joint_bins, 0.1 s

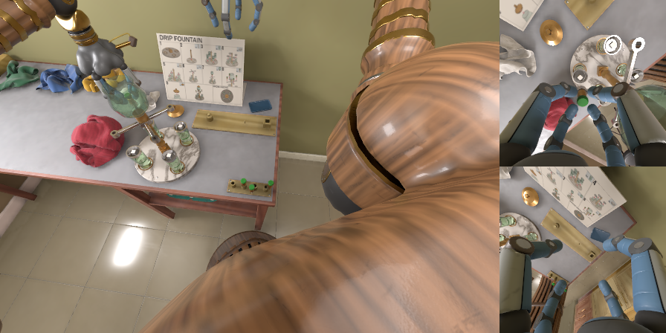R joints 55 107 -85 83 -74 97 -15, 740 -400 1267, 0 0 -100, -70 -71 0, 108, tips 0 -64 178, 64 0 179, 0 64 178, -64 0 179. L joints 18 95 -90 70 -83 93 -78, 795 33 1129, -5 -1 -100, -65 -76 4, 35, tips 0 27 179, 28 0 179, 0 -28 179, -27 -1 178. Torso joints 384. Base. Camera 93 -38 1608, 39 -26 -89, -55 -83 0

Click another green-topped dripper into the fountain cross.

128 128 128 128 128 128 128 141 128 128 128 128 128 128 128 128 128 128 128 128 128 133 131 127 132 133 128 46 128 128 128 128 128 128 128 128 128 128 128 128 128 128 128 128
